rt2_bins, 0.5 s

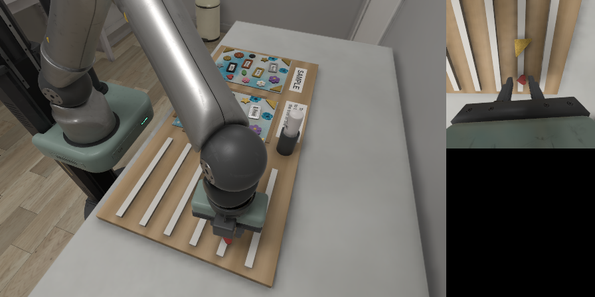R 549 -187 56, 0 0 -100, 99 10 0, 33. Camera 592 -349 503, -21 59 -78, 94 34 1

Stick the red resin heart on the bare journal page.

0 130 123 127 129 129 129 179
